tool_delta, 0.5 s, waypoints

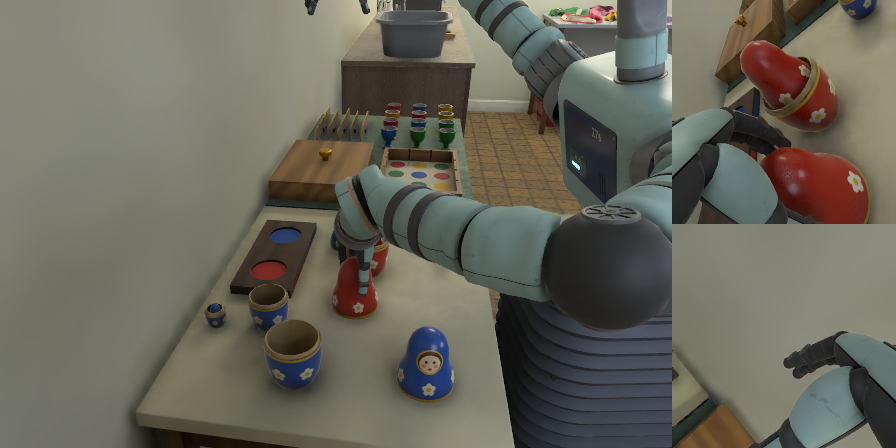R 3 103 979, 0 100 0, -100 0 1, 81, tips 13 -10 103, 18 89 104, 3 90 105. L 23 450 639, 0 100 0, 25 0 -97, 66, tips 12 0 104, 20 -78 105, 5 -79 106. Base. Camera 508, -1 49 87, 100 1 0

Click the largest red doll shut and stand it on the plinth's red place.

R500500500 L500500500500500500485t500492500i500508500m500508500 B500500500
